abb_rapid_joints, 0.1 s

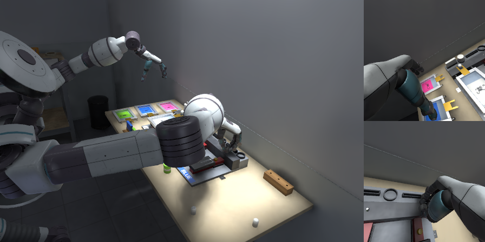R joints 142 34 -114 87 69 -73 88, 911 -186 955, 0 1 -100, 87 -50 -1, 7, tips 17 44 152, 34 73 154, 9 69 153. L joints 126 63 -68 91 74 -81 27, 824 433 1124, 0 0 -100, -100 0 0, 119, tips 22 14 152, 30 -130 154, 6 -130 154. Torso joints 336. Base. Camera 189 -933 1616, 47 75 -46, 86 -51 4
T_ROB_R: MoveAbsJ [142.4,33.8,-114.3,87.4,69.1,-73.0,88.3], vmax, fine, tool0;
T_ROB_R: g_MoveTo 7.3;
T_ROB_R: Set_thumb [16.6,43.6,152.1];
T_ROB_R: Set_index [34.1,73.1,153.8];
T_ROB_R: Set_middle [8.8,69.4,153.3];
T_ROB_L: MoveAbsJ [126.0,62.6,-68.2,91.4,74.4,-80.9,26.9], vmax, fine, tool0;
T_ROB_L: g_MoveTo 119.0;
T_ROB_L: Set_thumb [21.6,13.6,151.9];
T_ROB_L: Set_index [29.9,-129.6,153.6];
T_ROB_L: Set_middle [5.8,-130.2,154.5];
Set_torso [336.4];
Set_base [0.0,0.0,0.0];

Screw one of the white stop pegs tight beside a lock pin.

T_ROB_R: MoveAbsJ [141.8,29.5,-114.3,83.3,71.0,-83.5,102.2], vmax, fine, tool0;
T_ROB_R: g_MoveTo 0.0;
T_ROB_R: Set_thumb [25.2,64.0,145.6];
T_ROB_R: Set_index [32.1,64.6,150.8];
T_ROB_R: Set_middle [7.8,60.7,149.2];
T_ROB_L: MoveAbsJ [125.9,62.6,-68.2,91.4,74.4,-80.8,27.0], vmax, fine, tool0;
Set_base [0.1,0.1,0.0];
